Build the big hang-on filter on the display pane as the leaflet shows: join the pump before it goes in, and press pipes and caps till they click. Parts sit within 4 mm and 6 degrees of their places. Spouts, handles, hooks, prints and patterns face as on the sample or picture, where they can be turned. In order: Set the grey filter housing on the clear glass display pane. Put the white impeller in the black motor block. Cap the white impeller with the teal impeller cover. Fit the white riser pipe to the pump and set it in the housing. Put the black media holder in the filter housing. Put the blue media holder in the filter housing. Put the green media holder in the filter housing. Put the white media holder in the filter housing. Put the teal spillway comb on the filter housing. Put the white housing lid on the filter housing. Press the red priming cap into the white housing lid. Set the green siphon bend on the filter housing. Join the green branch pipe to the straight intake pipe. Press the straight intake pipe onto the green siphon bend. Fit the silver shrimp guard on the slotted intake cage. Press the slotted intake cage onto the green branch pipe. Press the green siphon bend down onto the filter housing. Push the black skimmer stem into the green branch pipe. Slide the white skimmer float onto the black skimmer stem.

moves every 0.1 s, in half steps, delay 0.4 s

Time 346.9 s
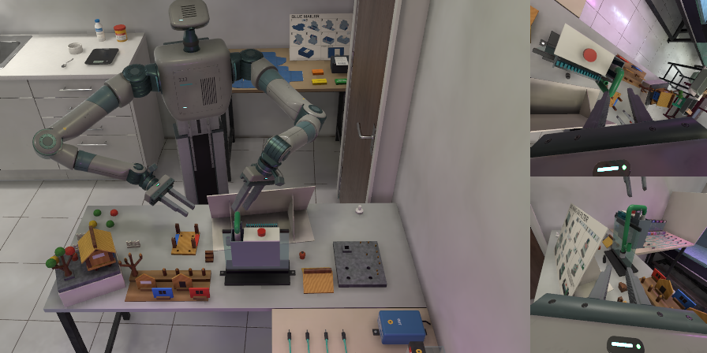C540 R419826589582536455452501412034e289762617 L470788551452587491430456444042e535751634

L496500480496540465500
L498500480496540465500
L498500480498538466500
L498500480500536466500
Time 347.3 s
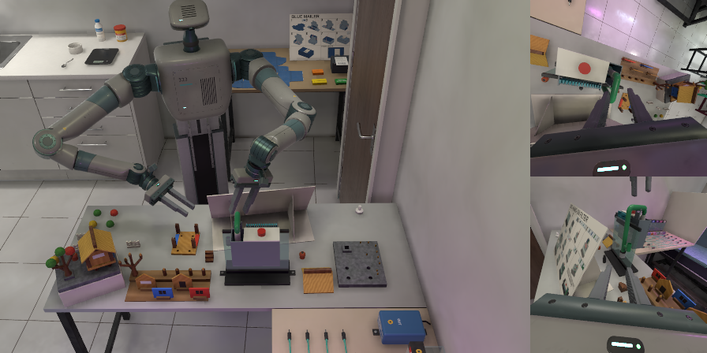C540 R419826589582536455452501412034e289762617 L469788547467594496413468463042e525744628

L499504483500534471500
L500506485499528475500
L501512490499520481500
L502516494500512487500
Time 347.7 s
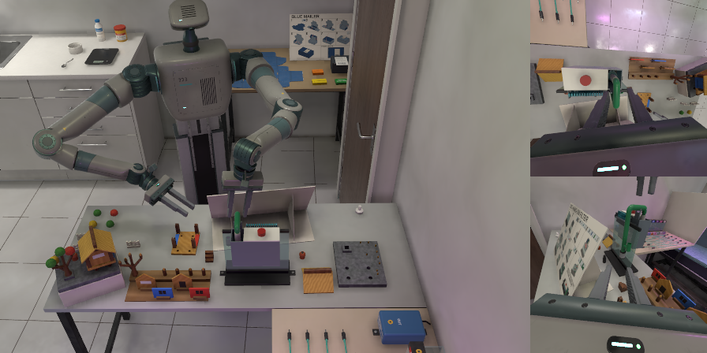C540 R419826589582535455452501412034e289762617 L468789543485599500402485484042e513737622

L502516499
L501514502
hold
hold
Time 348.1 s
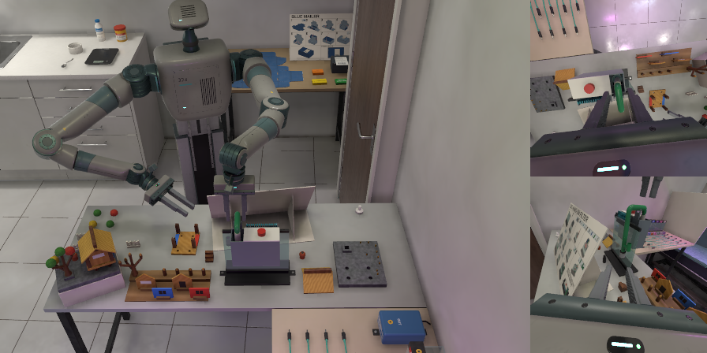C540 R419826589582535455452501412034e289762616 L468790540498600501400498498042e501733619

hold
hold
hold
hold
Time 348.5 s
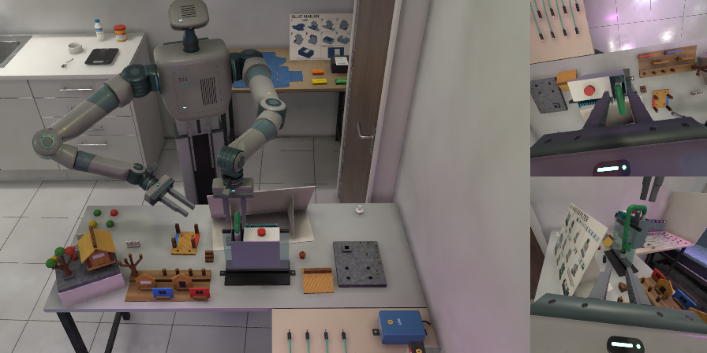C540 R419826589582536455452501412034e289762616 L468793540500600501400500500042e499734618

hold
hold
L503498505
R503500503 L505498506
hold
hold
L503498505
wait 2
L501510502499500498500
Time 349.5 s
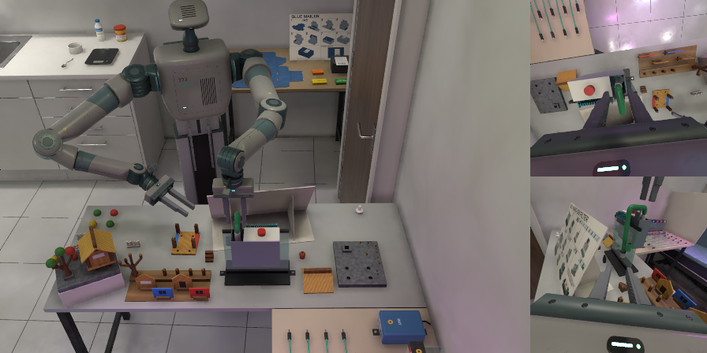C540 R419826589582535455452501412034e289762616 L468793540500600501400500500042e499734618

L501522502499498496500
L502538501500496494500
L501546502499496496500
L503542503
L503530503
L503516503
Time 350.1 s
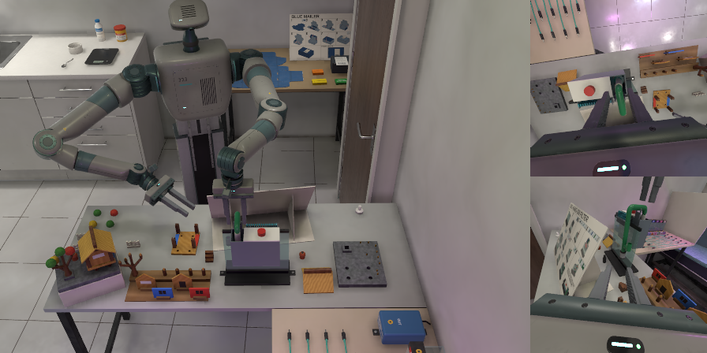C540 R419826589582535455452501412034e289762616 L468794540501600501400501500042e499735618

hold
hold
hold
L501498504500500500460
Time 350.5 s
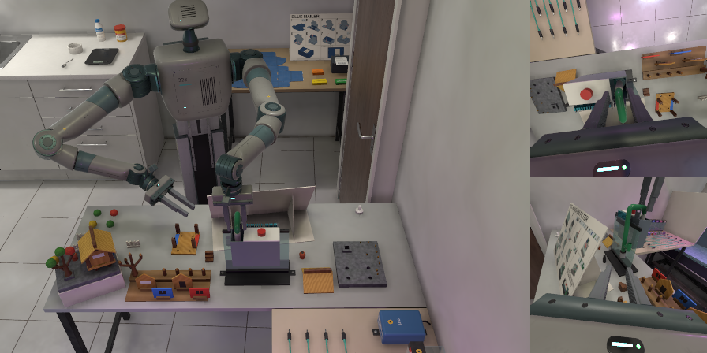C540 R419826589582536455452501412034e289762616 L468801540503600501400503498042e499738618

L501498504500500500460
L501498504500500500473
hold
hold
